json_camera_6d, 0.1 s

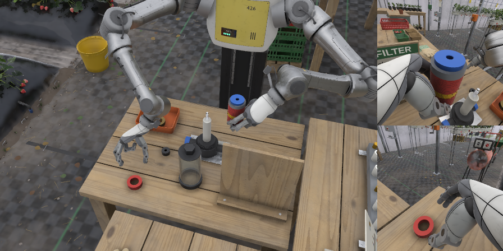R -209 134 1383, 4 96 29, -100 5 -2, 72, tips 11 6 134, 26 95 136, 7 95 135, -11 43 71. L 168 -24 1296, -52 28 80, 53 -63 56, 50, tips 13 -17 134, 26 -82 136, 7 -83 135, -11 -47 60. Base. Camera 1186, -2 -68 -73
{"right": {"position": [-0.209, 0.134, 1.383], "rotation": [0.031, 0.289, -0.957, -0.999, 0.049, -0.017], "gripper": 0.072, "thumb": [0.011, 0.006, 0.134], "index": [0.026, 0.095, 0.136], "middle": [0.007, 0.095, 0.135], "ring": [-0.011, 0.043, 0.071]}, "left": {"position": [0.168, -0.024, 1.296], "rotation": [-0.668, -0.721, -0.182, 0.529, -0.633, 0.565], "gripper": 0.050, "thumb": [0.013, -0.017, 0.134], "index": [0.026, -0.082, 0.136], "middle": [0.007, -0.083, 0.135], "ring": [-0.011, -0.047, 0.060]}, "base": [0.000, 0.000, 0.000]}

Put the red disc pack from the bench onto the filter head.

{"right": {"position": [-0.209, 0.141, 1.385], "rotation": [0.031, 0.290, -0.957, -0.999, 0.050, -0.017], "gripper": 0.072, "thumb": [0.011, 0.007, 0.134], "index": [0.026, 0.095, 0.136], "middle": [0.007, 0.095, 0.135], "ring": [-0.011, 0.044, 0.071]}, "left": {"position": [0.168, -0.025, 1.296], "rotation": [-0.668, -0.721, -0.183, 0.529, -0.633, 0.565], "gripper": 0.035, "thumb": [0.021, -0.053, 0.124], "index": [0.024, -0.064, 0.132], "middle": [0.006, -0.064, 0.130], "ring": [-0.011, -0.046, 0.060]}, "base": [0.000, 0.000, 0.000]}
